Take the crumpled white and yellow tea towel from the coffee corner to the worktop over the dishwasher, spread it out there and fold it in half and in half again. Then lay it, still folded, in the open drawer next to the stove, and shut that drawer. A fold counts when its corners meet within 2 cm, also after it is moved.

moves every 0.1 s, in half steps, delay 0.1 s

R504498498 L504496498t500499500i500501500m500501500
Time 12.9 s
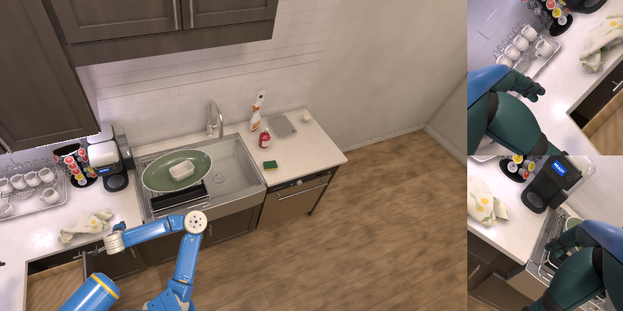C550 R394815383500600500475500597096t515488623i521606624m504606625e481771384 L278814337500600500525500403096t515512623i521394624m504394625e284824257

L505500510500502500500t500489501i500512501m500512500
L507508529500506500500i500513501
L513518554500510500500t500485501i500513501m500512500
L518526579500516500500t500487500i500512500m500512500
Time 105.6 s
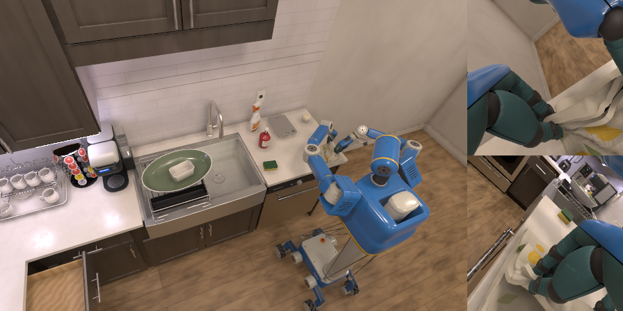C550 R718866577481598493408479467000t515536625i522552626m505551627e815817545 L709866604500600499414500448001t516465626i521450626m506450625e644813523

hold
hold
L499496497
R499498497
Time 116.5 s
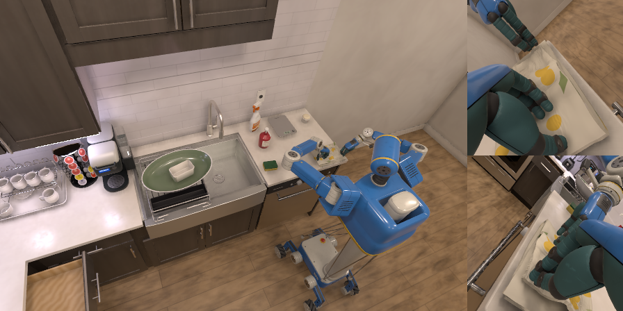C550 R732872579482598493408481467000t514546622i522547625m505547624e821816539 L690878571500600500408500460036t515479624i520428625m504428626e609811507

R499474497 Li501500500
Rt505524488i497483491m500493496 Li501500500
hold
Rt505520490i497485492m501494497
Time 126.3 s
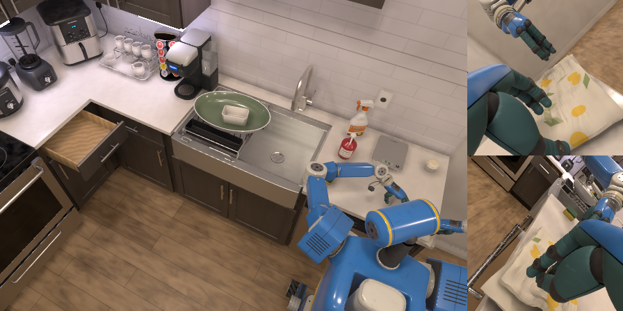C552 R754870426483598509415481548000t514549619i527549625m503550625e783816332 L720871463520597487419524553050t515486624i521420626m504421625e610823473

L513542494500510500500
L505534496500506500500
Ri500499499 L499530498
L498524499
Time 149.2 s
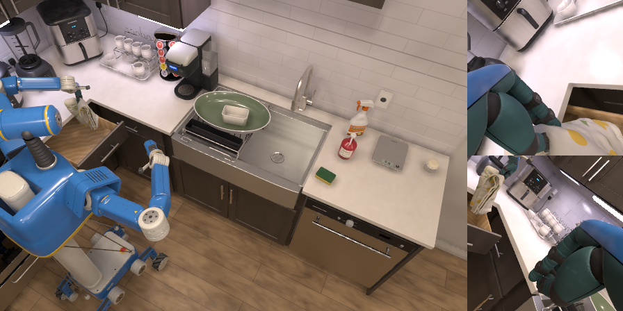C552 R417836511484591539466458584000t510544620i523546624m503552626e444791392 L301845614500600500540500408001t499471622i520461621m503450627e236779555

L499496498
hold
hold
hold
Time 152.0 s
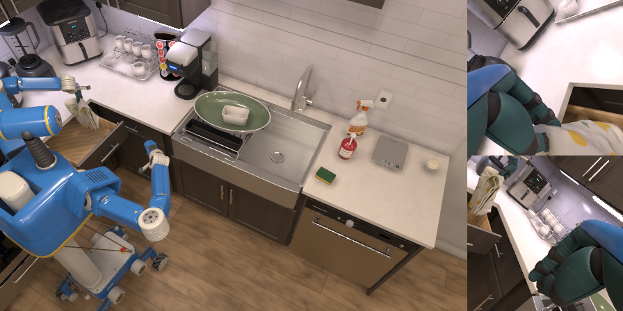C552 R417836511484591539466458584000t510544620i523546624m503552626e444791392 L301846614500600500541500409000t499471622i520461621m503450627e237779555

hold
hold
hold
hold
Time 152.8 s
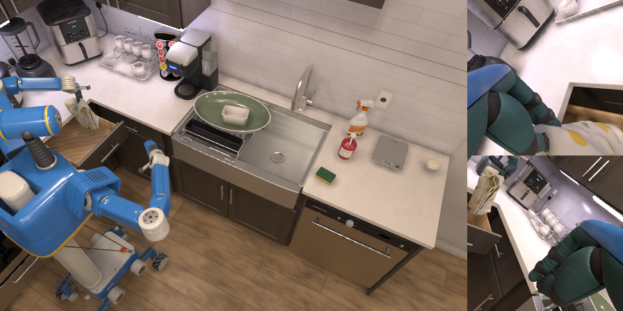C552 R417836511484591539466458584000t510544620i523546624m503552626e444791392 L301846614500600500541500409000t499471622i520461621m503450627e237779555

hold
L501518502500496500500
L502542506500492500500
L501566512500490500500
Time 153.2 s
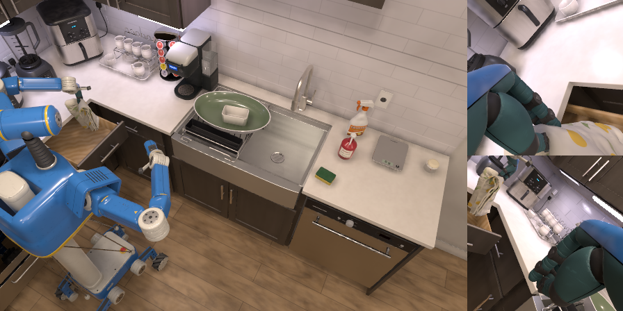C552 R417836511484591539466458584000t510544620i523546624m503552626e444791392 L301848614500600500542500409000t499471622i520461621m503450627e237779556

L503580518500490500500e534520530
L502584516500488500500e536522531
L504576513500490500500e535524529
L503566510500492500500
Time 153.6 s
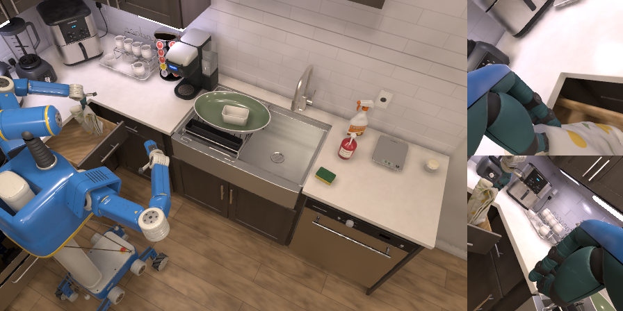C552 R417836511484591539466458584000t510544620i523546624m503552626e444791392 L302864618500600500549500413000t499471622i520461621m503450627e243783561

L502558506500494500500t520460484
L499554498500494500500
L494548487
L482532468500500500500i498515490
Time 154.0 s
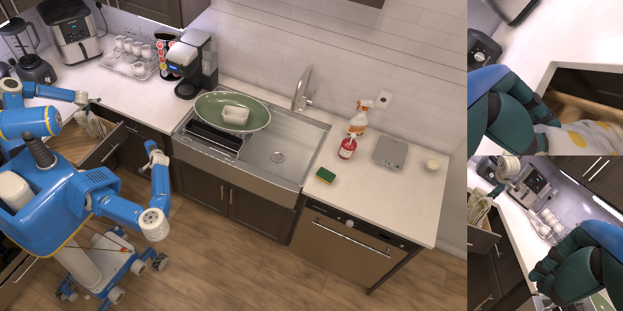C552 R417836511484591539466458584000t510544620i523546624m503552626e444791392 L303877619500600500552500415000t498470622i520461621m503450627e248789565

L473518449499504498500
L468512438501506498500
L465514437500506500500
L468522438500506500500
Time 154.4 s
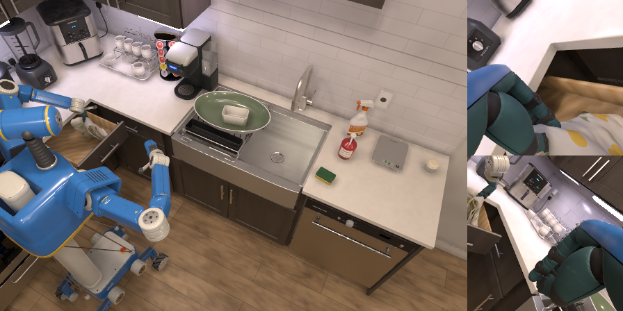C552 R417836511484591539466458584000t510544620i523546624m503552626e444791392 L297881609500600501550500413000t498471622i520462621m503450627e243790563

L468528438498508501500e476498482
L468534440498510501500
L469536442500510500500
L469542444500508500500
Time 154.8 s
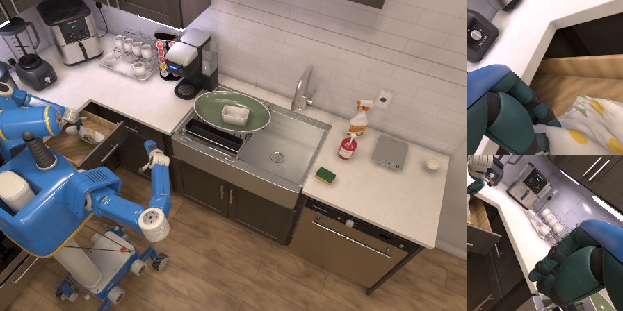C552 R417836511484591539466458584000t510544620i523546624m503552626e444791392 L291888597500600500545500411000t499471622i520462621m503450627e237790559

L472546446500508500500
L473550449498508501500
L476552453498510499500
L477552457499510498500
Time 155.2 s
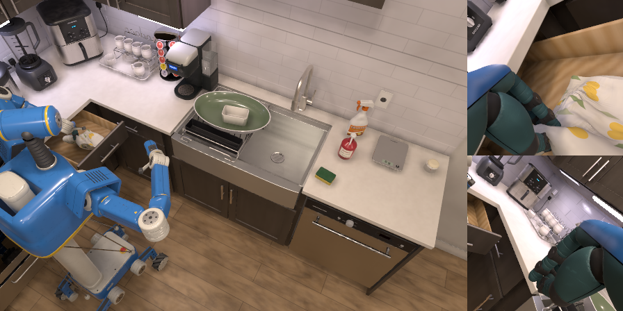C552 R417836511484591539466458584000t510544620i523546624m503552626e444791392 L286898587500600500539500408000t499471622i520461621m503450627e234793557

L480552460500510500500
L481550464500510500500
L482550468500510500500e507526509
L484550471500510500500e509528510
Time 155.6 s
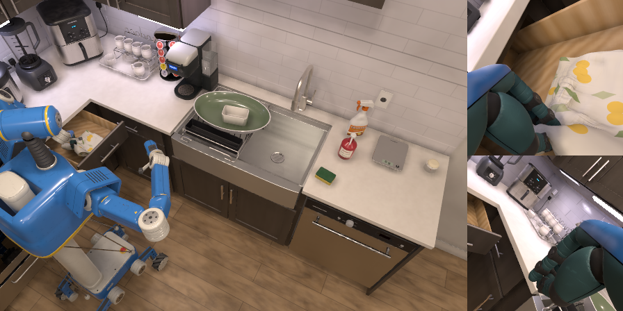C552 R417836511484591539466458584000t510544620i523546624m503552626e444791392 L282909579500600500533500405000t499471622i520461621m503450627e233799557

L484550471500510500500e509528510
L487544475500510500500e506530507
L490536478500508500500
L492522486500506500500
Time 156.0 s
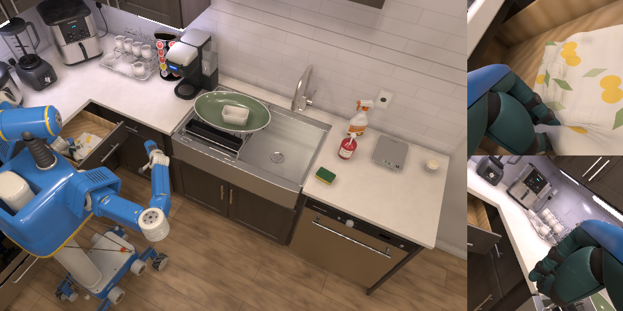C552 R417836511484591539466458584000t510544620i523546624m503552626e444791392 L279919574500600500526500403001t500471622i520461621m503450627e235805559

hold
hold
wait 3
Lt518463486i498512493m502513492
Lt516480495i500494501m501499497
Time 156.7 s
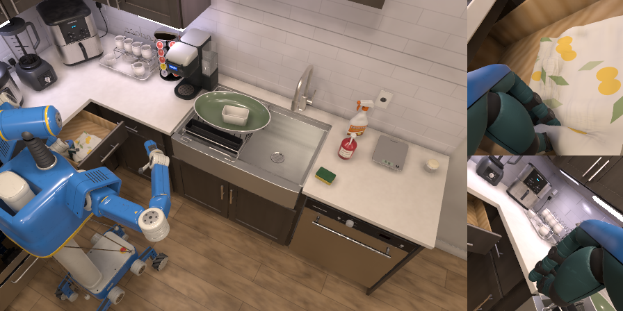C552 R417836511484591539466458584000t510544620i523546624m503552626e444791392 L278921573500600500524500403001t500471622i520461621m503450627e235807559

Lt515501501i501477504m501486499
Lt515509502i501468504m501483499
Lt516513502i500470501m501480498
Lt510512501i500478499m500485498
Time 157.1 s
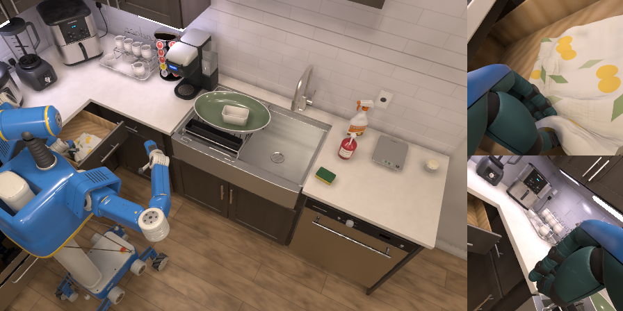C552 R417836511484591539466458584000t510544620i523546624m503552626e444791392 L278921573500600500524500403023t512474624i521436625m504435626e235807559

Lt505506501i500493500m500493500
Lt499501501i500501501m500500501
Lt497498500
Lt497491499i500501500m500501500
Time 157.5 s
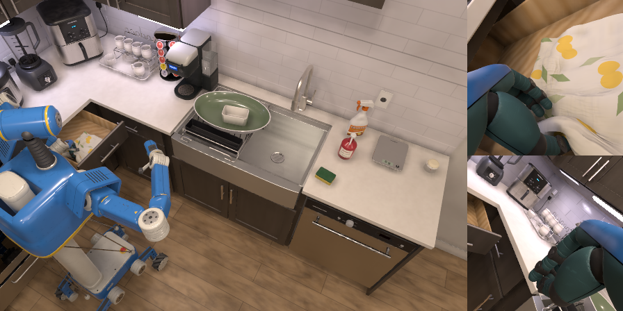C552 R417836511484591539466458584000t510544620i523546624m503552626e444791392 L278921573500600500524500403042t517482625i521425625m504425626e235807559

Lt499486498i500503499m500502499
Lt500487498i500503499
Lt500493499
Lt500499500i500501500
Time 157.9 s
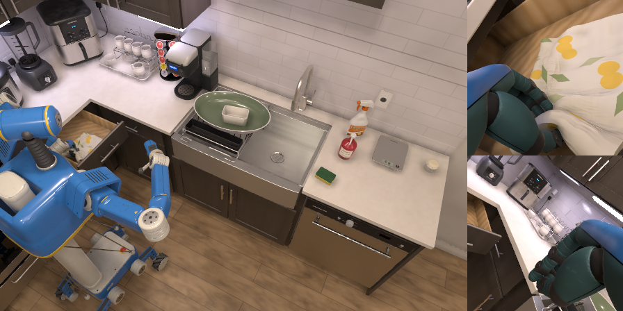C552 R417836511484591539466458584000t510544620i523546624m503552626e444791392 L278921573500600500524500403027t515469623i521428625m504427625e235807559

Li500499500
Lt500502501
Lt500502501
Lt500502501i500499501
hold
Lt500501500
hold
Lm500501501
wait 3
L499478498500502500500
L501458496500504500500
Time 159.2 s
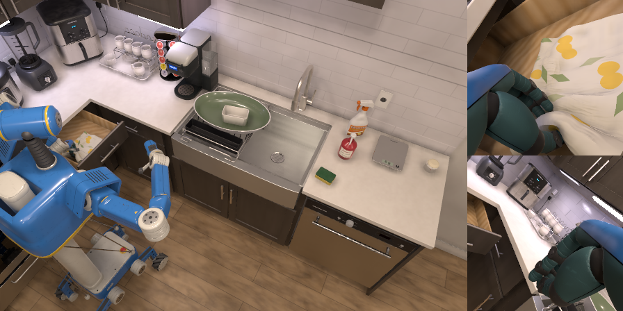C552 R417836511484591539466458584000t510544620i523546624m503552626e444791392 L278921573500600500524500403030t515473624i521427626m504428626e235807559

L501438496500508500500
L505428495500512500500t500507500m500498500
L512426499501518502500
L520432503501522504500
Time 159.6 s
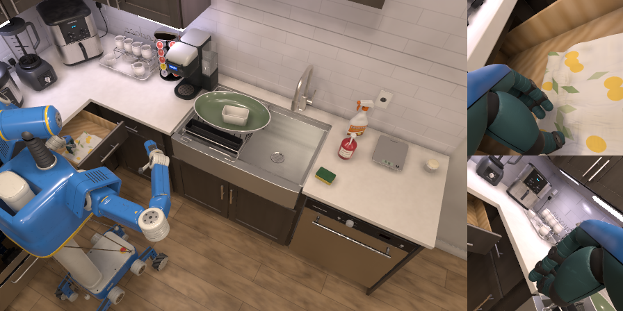C552 R417836511484591539466458584000t510544620i523546624m503552626e444791392 L279909573500600500518500402033t515475624i521427626m504427626e230799554

L524444505499524504500
L527454507499526504500
L529458508500526506500
L529458508502526506500
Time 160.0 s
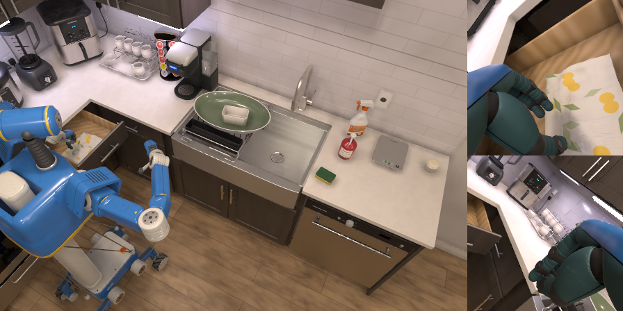C552 R417836511484591539466458584000t510544620i523546624m503552626e444791392 L284898574496600500500500400038t515479624i521427626m504426626e226792549

L529458506501526504500
L526460505501524504500
L522466504499520504500
L518474503499516504500
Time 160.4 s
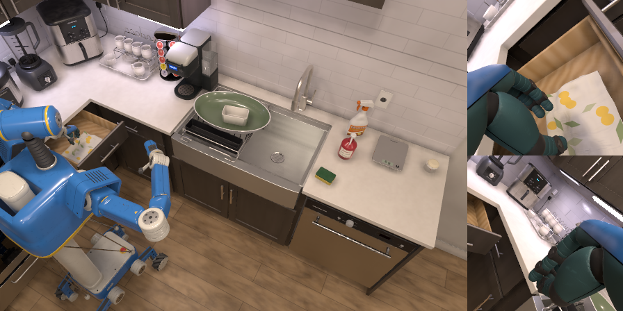C552 R417836511484591539466458584000t510544620i523546624m503552626e444791392 L290890576493600502483501401038t515479624i521427626m504426626e225788546

hold
L502494501
hold
hold
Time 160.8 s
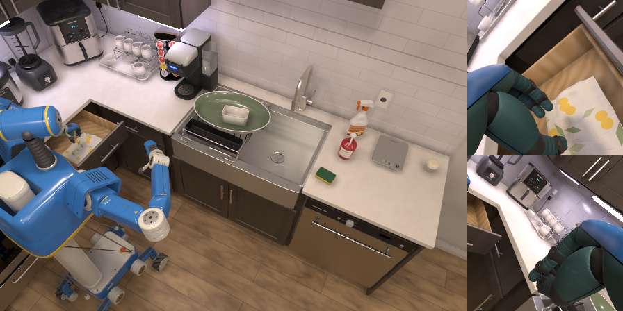C552 R417836511484591539466458584000t510544620i523546624m503552626e444791392 L291888576491600502478500402038t515479624i521427626m504426626e224787546

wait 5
L505502509498494501500
L512504521495486504500e531504535
L523506535491476507500
L528508546490468509500
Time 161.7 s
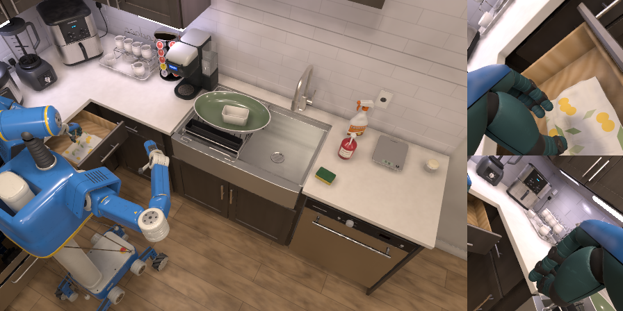C552 R417836511484591539466458584000t510544620i523546624m503552626e444791392 L292889578491600500482498402038t515479624i521427626m504426626e227788549

L531510551488464510500
L533508551488464510500
L531508551488464510500
L531508551488464510500
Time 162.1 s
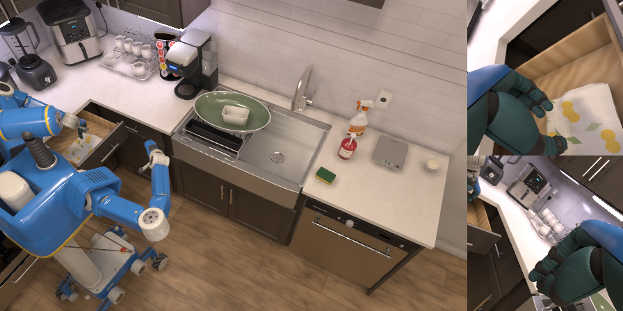C552 R417836511484591539466458584000t510544620i523546624m503552626e444791392 L298891588486598489506490401038t515479624i521427626m504426626e240790561

L531508551488464510500e572512542
L532510553490464509500e576516539
L532510553490464509500e574516533
L529510552488464510500
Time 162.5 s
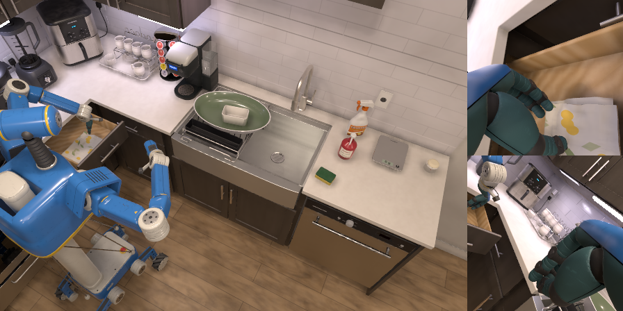C552 R417836511484591539466458584000t510544620i523546624m503552626e444791392 L305893598484596476532483407038t515479624i521427626m504426626e254793569

L529508552488464508500
L529508552488464508500
L529510552490464509500
L526510549490466509500
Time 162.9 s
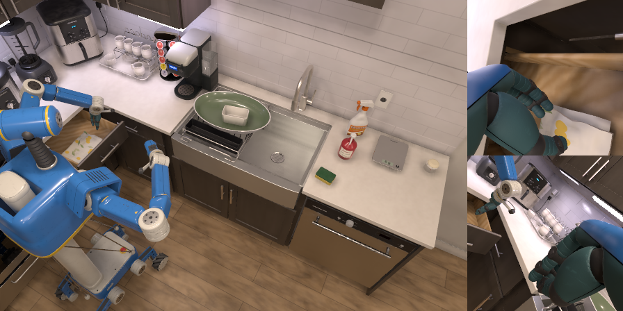C552 R417836511484591539466458584000t510544620i523546624m503552626e444791392 L311895609486592464556477420038t515479624i521427626m504426626e269799574

L521506538491474507500
L514504527495482504500
L506500515499490502500
hold
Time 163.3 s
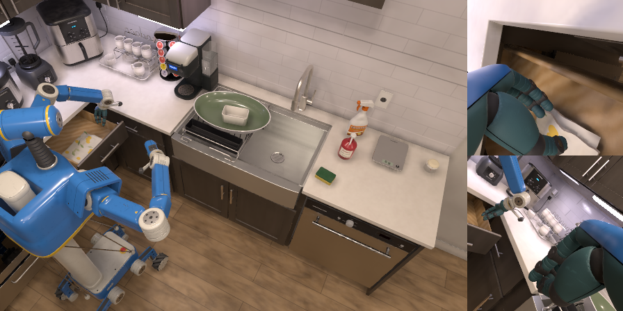C552 R417836511484591539466458584000t510544620i523546624m503552626e444791392 L316897617489589455571475434038t515479624i521427626m504426626e281806576

L498496499
hold
hold
hold
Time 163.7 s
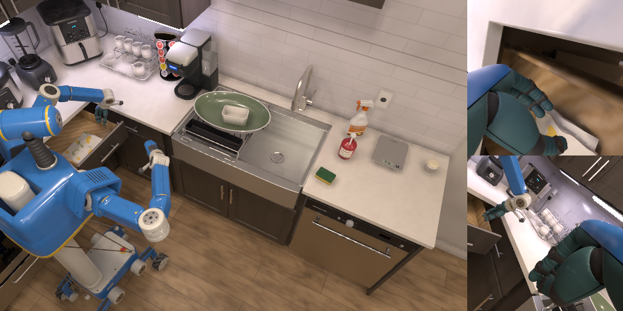C552 R417836511484591539466458584000t510544620i523546624m503552626e444791392 L317897617489589455572476435038t515479624i521427626m504426626e283807576

L483504492508498500500t500495500i500506500m500506500
L466512485515498502500
L448522478523496502500t500495500i500506499m500506499e453486497
L440526473528496502500t500496500i500506499m500506499e451484495
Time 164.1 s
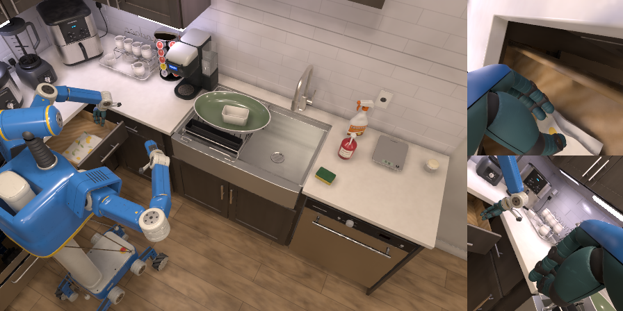C552 R417836511484591539466458584000t510544620i523546624m503552626e444791392 L313899616489591461573481434029t515476624i521432626m505431626e279806576

L434528473532494503500t500496500i500505500m500506500e450490492
L434528471532494503500t500496500e456496492
L434530471532494503500t500496500i500503500m500505500
L436530473532496503500t500496500i500505500m500505500
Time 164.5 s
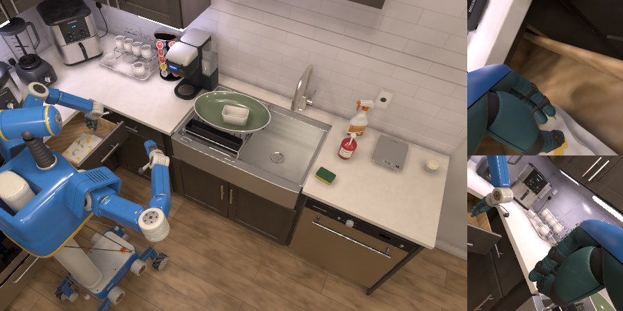C552 R417836511484591539466458584000t510544620i523546624m503552626e444791392 L300906611488598482576497435019t515471624i521437625m505437626e269803575

L438530472530496504500t500496500i500505500m500505500
L443532475528496502500t500496500i500505500m500505500
L455536480523496502500t500496500i500505500m500505500
L471542485519498501500t500496500i500505500m500505500
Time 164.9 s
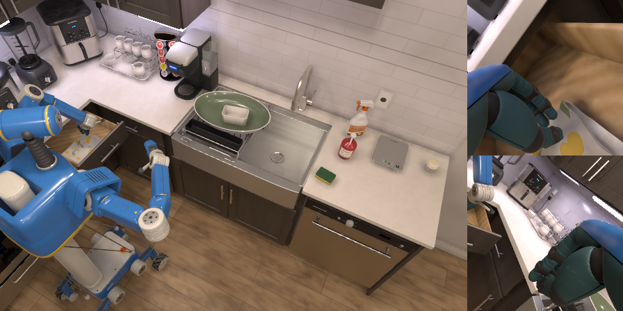C552 R417836511484591539466458584000t510544620i523546624m503552626e444791392 L288913607486599502577512438009t515467624i521443625m505443626e262805573

L483540490515500500500t500496500i500505500m500505500
L490536495510500499500t500495500i500505500e511528501
L493528498t500495500i500506499m500506499e513518502
L492518500502500501500t500495500i500506499
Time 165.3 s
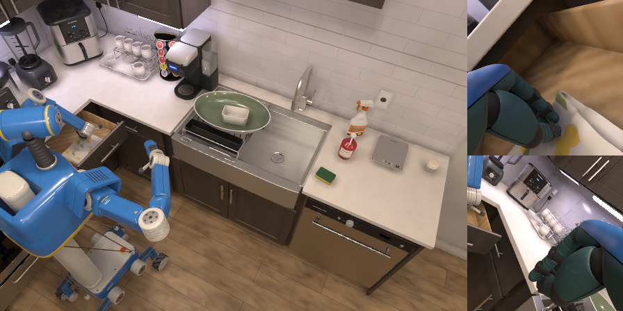C552 R417836511484591539466458584000t510544620i523546624m503552626e444791392 L285921606486598511578517440000t515462624i521448626m505449626e262812572

L487508506504500505500t500495500
L480502510506500507500t500494500
L474502512507500509500t500493499
L470502513507500510500t500492499i500501500m500499500e493514496
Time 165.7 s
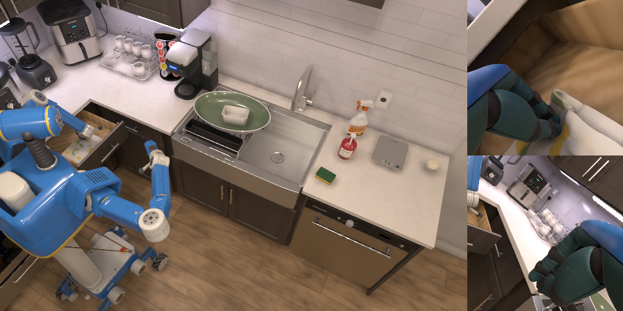C552 R417836511484591539466458584000t510544620i523546624m503552626e444791392 L282922607483598514577522440000t515461626i521451625m505452625e263814573

L470502513507500510500t502482493i499510496m500504498e490518495
L472500512507500510500t504469485i498520491m500509495e490518495
L476492511507500510500t506459477i496528484m501514492
L483480507506500507500m502513493
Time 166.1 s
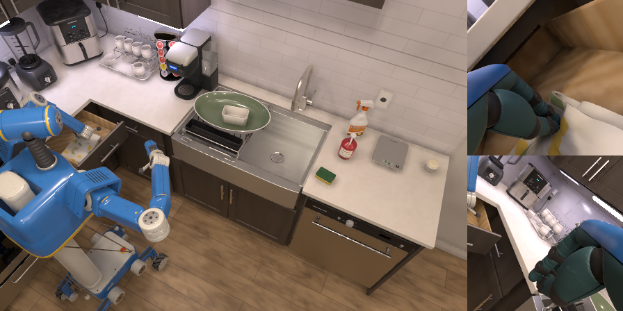C552 R417836511484591539466458584000t510544620i523546624m503552626e444791392 L277922610477595518575530441000t513456624i521451625m503454624e262816572

L497464505501500504500t507462479m503511494
L515450502493500498500t507464480
L534444503485500492500m502512493
L545446506478500488500i496525486
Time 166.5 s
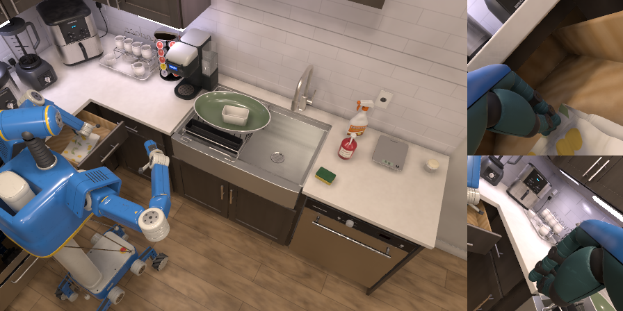C552 R417836511484591539466458584000t510544620i523546624m503552626e444791392 L278915611476596517575530441000t513453624i522453625m503454624e260813572

L556452507471500487500
L563458509468502488500t502504501i499498501m501496501e519464509
L570464513466502491500e534476511
L577468515464504492500m500496501
